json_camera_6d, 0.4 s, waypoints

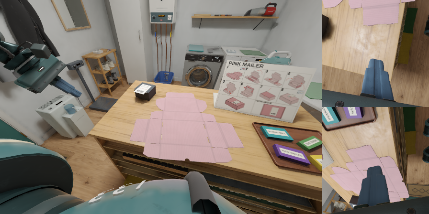R 478 101 222, -23 41 88, -26 85 -46, 0. L -303 -48 383, 42 52 74, -26 86 -45, 0. Base. Head 16 41. Camera 481, 0 -75 -66
{"right": {"position": [0.478, 0.101, 0.222], "rotation": [0.937, 0.337, 0.089, -0.262, 0.849, -0.458], "gripper": 0.000}, "left": {"position": [-0.303, -0.048, 0.383], "rotation": [0.869, 0.003, -0.495, -0.258, 0.856, -0.448], "gripper": 0.000}, "base": [0.000, 0.000, 0.000], "head": [0.277, 0.719]}

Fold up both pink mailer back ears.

{"right": {"position": [0.477, 0.101, 0.220], "rotation": [0.937, 0.337, 0.088, -0.263, 0.851, -0.455], "gripper": 0.000}, "left": {"position": [-0.303, -0.048, 0.382], "rotation": [0.869, 0.004, -0.494, -0.258, 0.856, -0.448], "gripper": 0.000}, "base": [0.017, -0.001, 0.037], "head": [0.278, 0.719]}
